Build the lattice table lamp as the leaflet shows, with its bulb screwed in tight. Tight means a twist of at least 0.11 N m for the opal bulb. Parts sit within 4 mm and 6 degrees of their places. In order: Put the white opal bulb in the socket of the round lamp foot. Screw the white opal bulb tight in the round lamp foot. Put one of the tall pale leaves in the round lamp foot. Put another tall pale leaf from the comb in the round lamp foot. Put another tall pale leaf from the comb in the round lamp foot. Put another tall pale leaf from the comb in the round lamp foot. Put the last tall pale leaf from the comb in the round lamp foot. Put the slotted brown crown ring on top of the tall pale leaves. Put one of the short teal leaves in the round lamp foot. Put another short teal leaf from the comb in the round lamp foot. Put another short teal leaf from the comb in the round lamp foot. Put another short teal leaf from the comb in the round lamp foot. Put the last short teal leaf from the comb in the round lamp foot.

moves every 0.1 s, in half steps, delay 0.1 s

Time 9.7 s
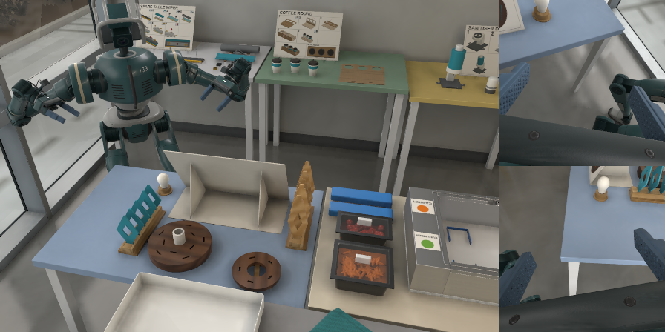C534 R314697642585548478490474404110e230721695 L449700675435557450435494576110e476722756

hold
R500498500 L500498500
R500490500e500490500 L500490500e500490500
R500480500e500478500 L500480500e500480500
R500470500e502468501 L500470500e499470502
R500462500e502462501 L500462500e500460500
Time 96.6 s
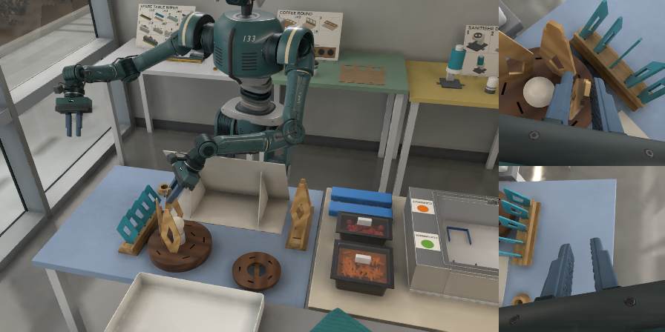C534 R342681578502577436400501498021e367662680 L426713529440576475462500592021e526681576

hold
L500500500
hold
hold
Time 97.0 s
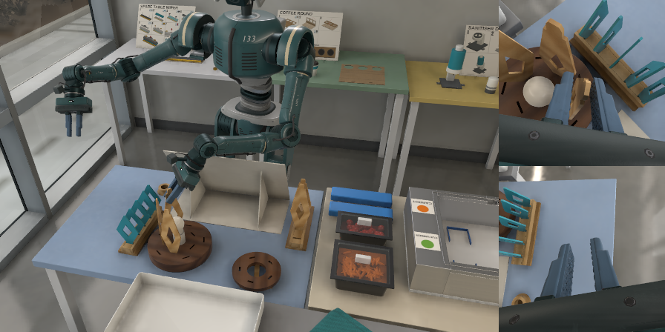C534 R342681578502577436400501498021e367662680 L426713529440576475462500592021e523685580

L506478502
L510456503e506496495
L514442505
L518446505
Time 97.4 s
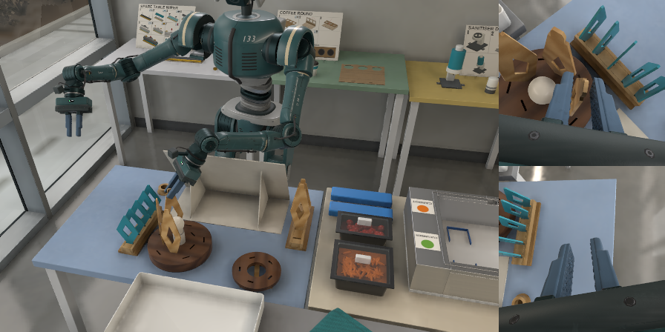C534 R342681578502577436400501497021e367662680 L427707530440576475461500592021e524684579

L532458503501502498500
L551474504501506498500
L575486504501510498500
L594492505503512500500
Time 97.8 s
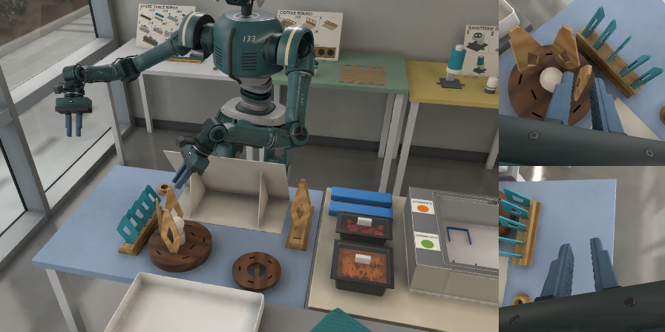C534 R342681578502577436400501497021e367662680 L434699531440577476463500593021e530683577

L605494508501514498500e590506507
L606496509501514498500e590502512
L607500507502514497500e591496513
L607500505502514497500e590490515
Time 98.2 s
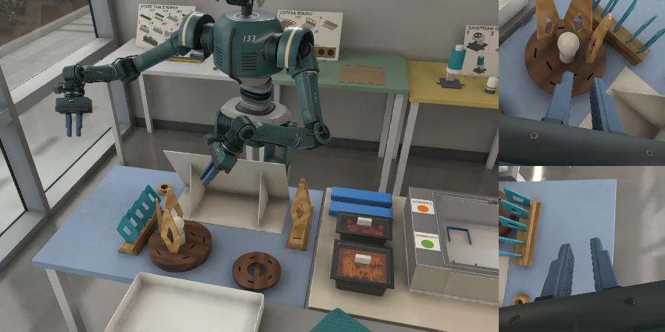C534 R342681578502577436400501497021e367662680 L456697532439577482472500596021e548684578

L609500506502514497500e591484520
L609500506501514498500e589480523
L609500506501514498500
L609498506502514497500
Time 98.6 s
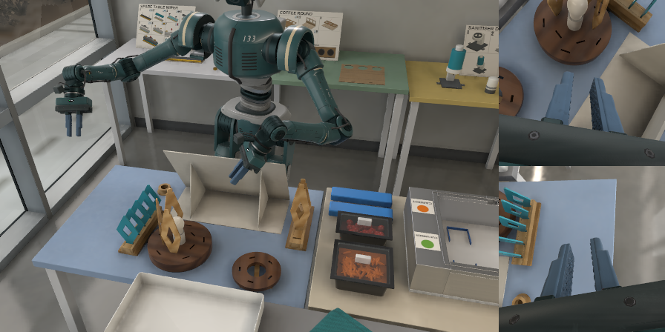C534 R342681578502577436400501497021e367662680 L482697533439579490483500599021e568681582

L607498507502514497500
L609498508501514498500
L607498512501514498500e567464540
L607500515502516497503e560464540
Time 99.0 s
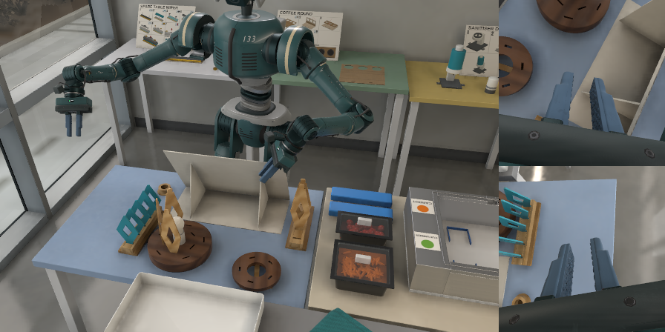C534 R342681578502577436400501497021e367662680 L505697535440580496493499600021e586674589

L607502522502520494500e556462539
L604502527501522491500e548466539
L592506529501524488500
L576510527502526487500
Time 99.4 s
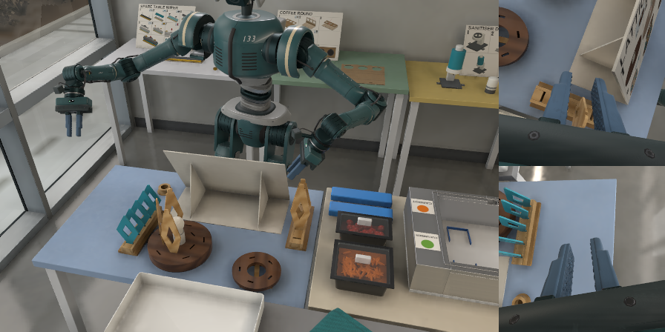C534 R342681578502577436400501497021e367662680 L524697539443582504505499600024e598666598

L553516522501522488500
L536520515501516491500
L519516508
hold
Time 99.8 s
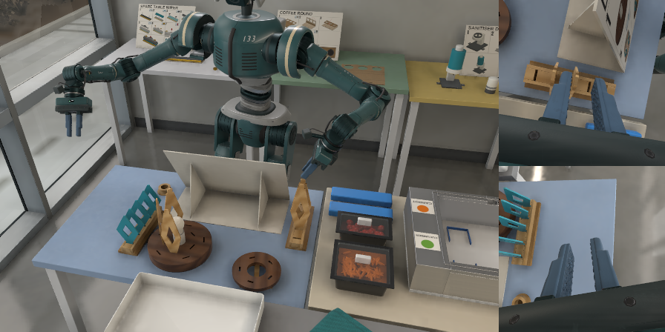C534 R342681578502577436400501497021e367662680 L537700544451586513521498598024e602663601

hold
hold
L495520497501502498500
L491542496501502498497
L488552496
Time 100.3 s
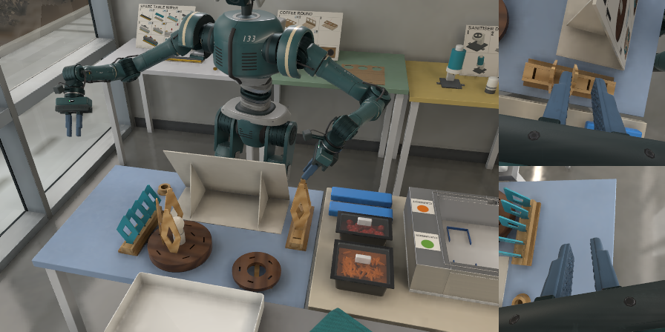C534 R342681578502577436400501497021e367662680 L537702544451586514522497598024e601663601

L488552499
L490544500
L494532501
L497516500
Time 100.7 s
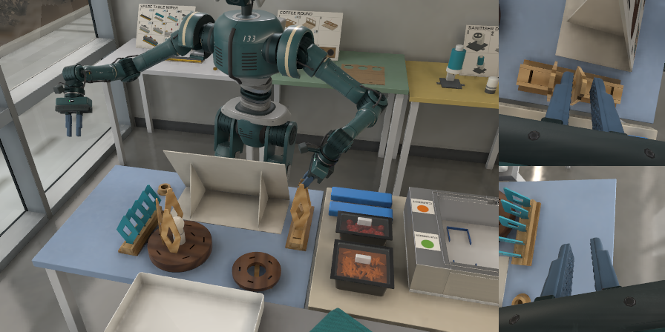C534 R342681578502577436400501498021e367662680 L535711543452586514522496597021e599666601

hold
hold
L500500500500500500479
hold
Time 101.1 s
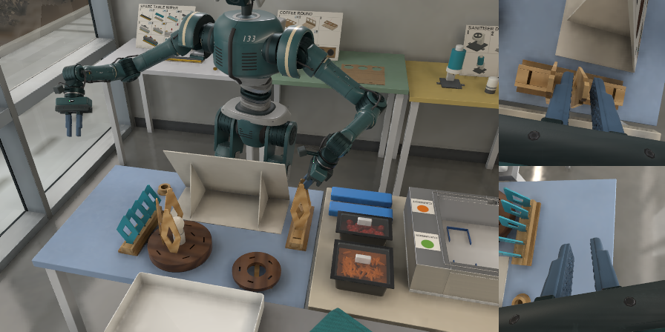C534 R342681578502577436400501497021e367662680 L534715543452586514522497598021e599667601

hold
hold
hold
hold
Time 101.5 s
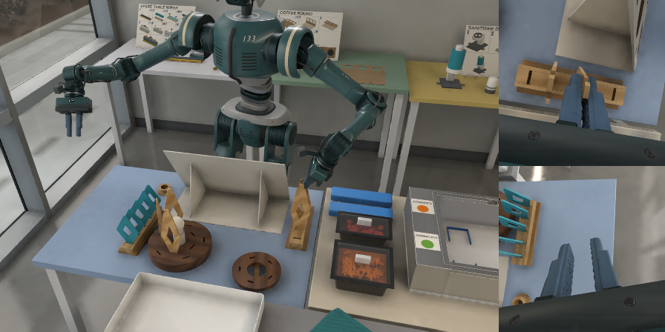C534 R342681578502577436400501497021e367662680 L534715543452586514522496598004e599667601

L500474500
L500448500
L498444499500492497500
L491452499500484497500e507488500
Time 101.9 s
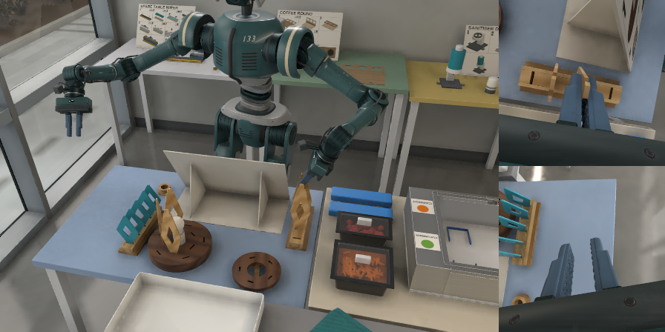C534 R342681578502577436400501497021e367662680 L534709543452587514522497598004e600665600

L485458497498476496500e504492501
L479460495499470494500e503494500
L471464492499466494500e500488490
L462468488499464494500e495488482
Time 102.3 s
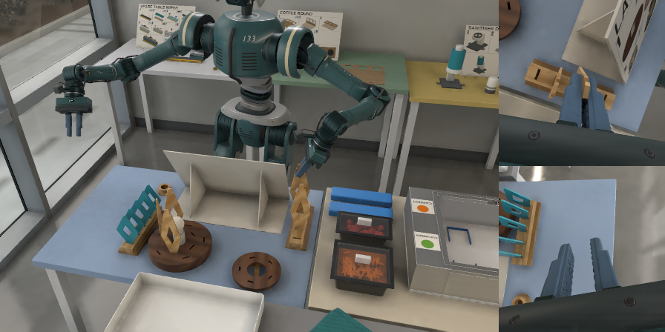C534 R342681578502577436400501497021e367662680 L531699543453588504502497600004e601662600

L450474484499464494500
L439480479501464496500
L425486474500462497500
L413492470498464499500
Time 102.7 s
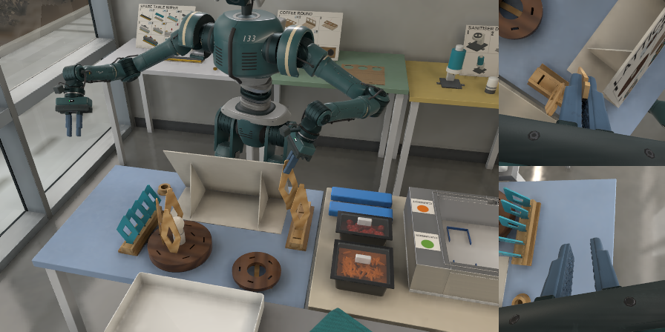C534 R342681578502577436400501498021e367662680 L519694539458590492476497597004e598660594

L404496466500464500500e413556443
L399500466500466500500
L398502467498468499500
L398504467497470500500
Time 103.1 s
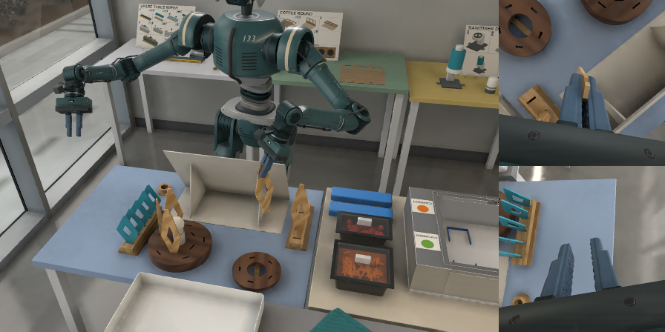C534 R342681578502577436400501498021e367662680 L501693533461591483455497589004e581670582

L398504467497470500500
L401506467497470500500
L401510467496470502500
L402516465496470502500
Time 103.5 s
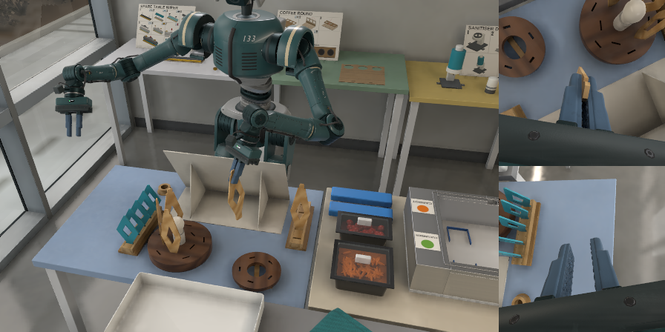C534 R342681578502577436400501498021e367662680 L479694526466590474436499577004e558675573

L406522460495472504500
L408528457494474505500
L414534456494478505500
L422536457495482504500e427482492
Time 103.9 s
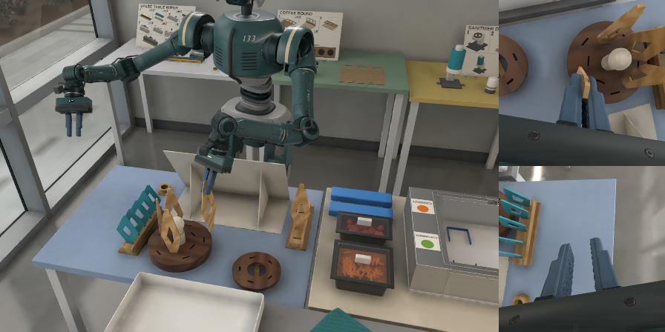C534 R342681578502577436400501498021e367662680 L459698518471589464421499562004e537675570

L439536465495486504500e448476490
L460532474495490504500e467478491
L480520486
L496510495500498500500
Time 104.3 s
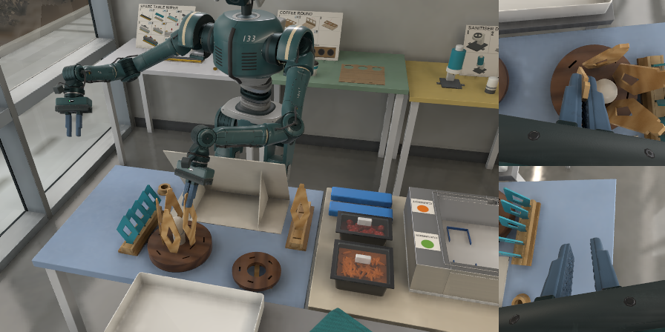C534 R342681578502577436400501498021e367662680 L444705510474586457415500552004e525671569

hold
hold
hold
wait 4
L500504500
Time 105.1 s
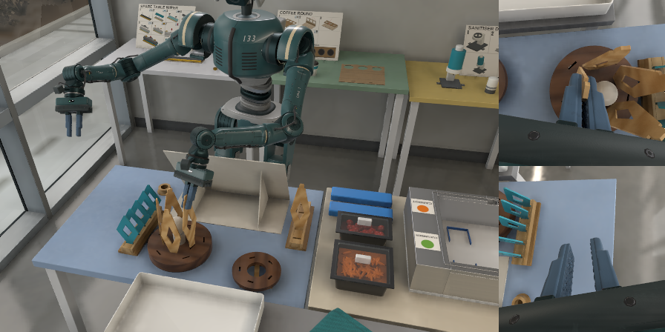C534 R342681578502577436400501497021e367662680 L444706510474587457415500552004e524671569

L499506502e505498496
L498510503e506496495
L499510502e505496496
L500510500e503498500
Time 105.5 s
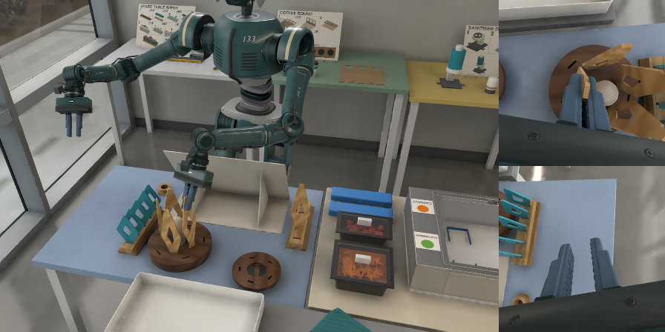C534 R342682578502577436400501497021e367663680 L444707510474587457415500552004e525670568

L500512500e503498500
L500512500
L500512500
L502512501
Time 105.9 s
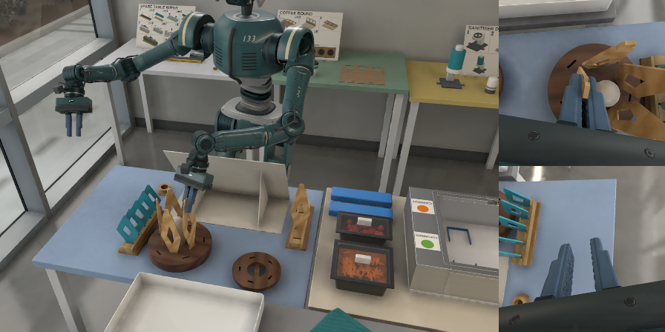C534 R342681578502577436400501497021e367662680 L444709510474587458415500552004e525670568

L500512500
L500510500
L500512500
L500512500
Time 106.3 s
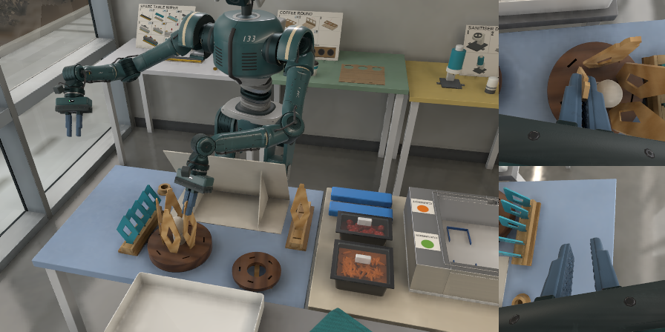C534 R342681578502577436400501498021e367662680 L444712510474587458415500552004e525671568

L500512500
L500510500
hold
hold
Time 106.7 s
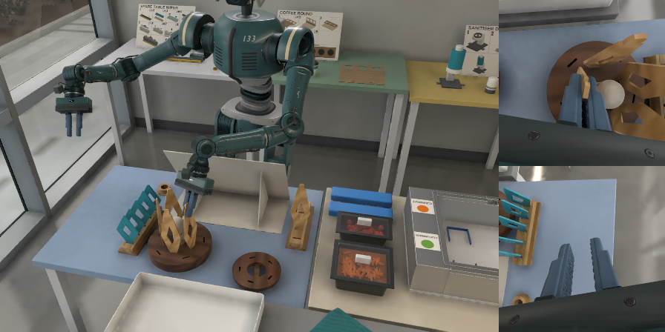C534 R342681578502577436400501498021e367662680 L444714510474587457415500552004e525671569

L500500500
hold
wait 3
L500502500500500500517
hold
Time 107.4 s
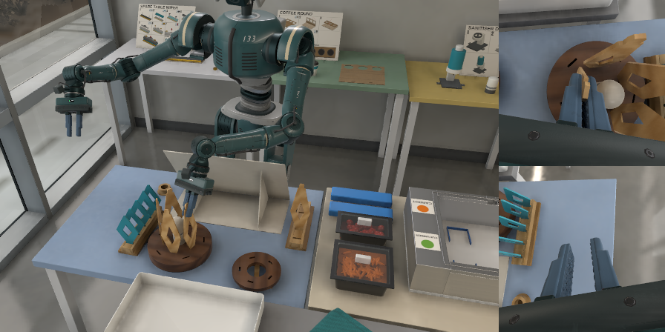C534 R342681578502577436400501497021e367662680 L444714510474587457415500552004e525671569

hold
hold
hold
hold
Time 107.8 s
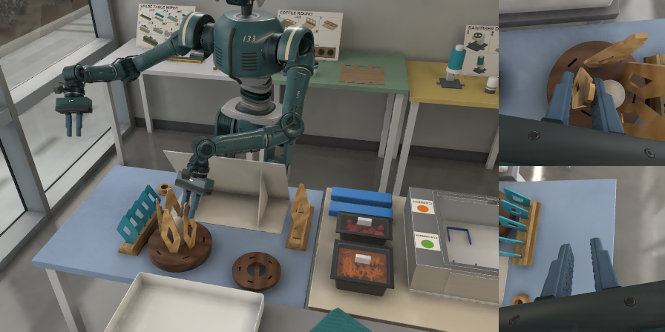C534 R342681578502577436400501497021e367662680 L444714510474587457415500552021e525671569

L502486501
L504464505
L506444509
L509432511
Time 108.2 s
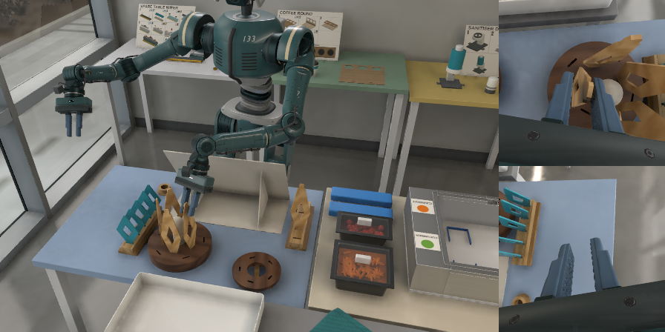C534 R342681578502577436400501497021e367662680 L444712510474587457415500552021e526671568

L511426520499500502500
L516422533499502502500
L521418547499504502500
L525416555497506500500
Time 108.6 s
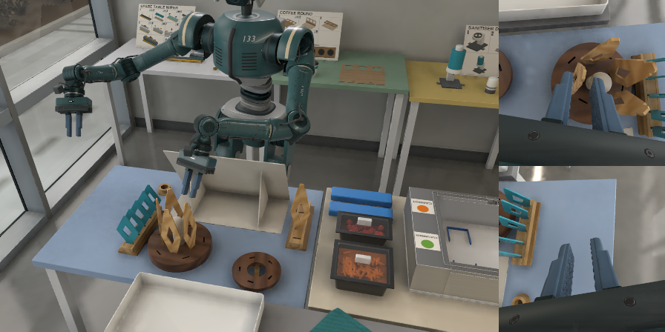C534 R342681578502577436400501497021e367662680 L446697514473586457415499552021e530667565

L529412560496508502500
L532410559496508502500
L533412557498508503500
L536414557498510503500e533462484
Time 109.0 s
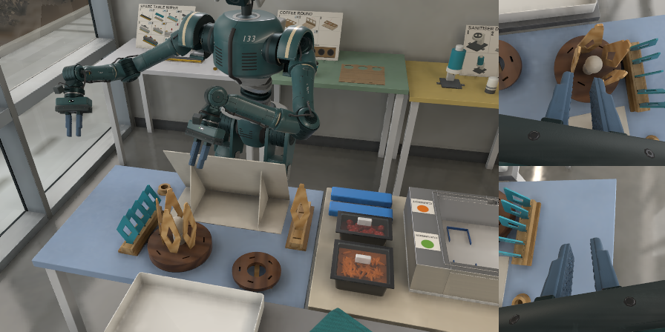C534 R342681578502577436400501497021e367662680 L453676527469584456418500557021e537664563

L540414558496512502500e540452482
L547416555495514504500e549444483
L554418552494518505503e562438488
L560422547494520505500e572442495
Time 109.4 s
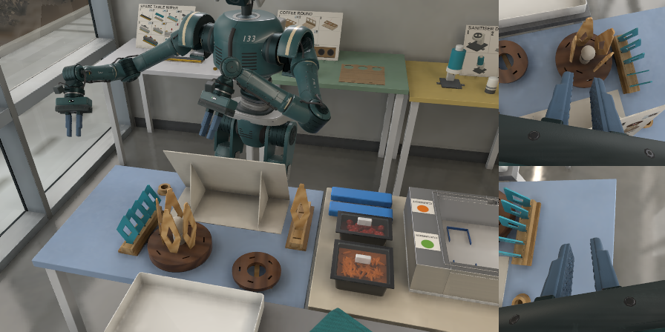C534 R342682578502577436400501497021e367662680 L461658540463581455423500564021e545654560

L566434539494522508504e577460508
L571448531493524510500
L572472516493522510503
L568494501493518510500
